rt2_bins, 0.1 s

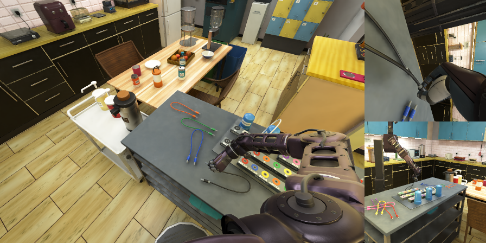R 347 -258 82, 43 38 -81, -66 75 0, 3, tips 12 28 104, 14 49 105, 6 38 53, -8 35 48, -18 35 43. Base. Head -20 50. Camera 123 -30 758, 61 -22 -76, -34 -94 0

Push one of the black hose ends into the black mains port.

0 129 127 135 123 135 116 255 128 128 128 128 128 128 128 128 128 128 128 128 128 128 128 128 128 128 128 128
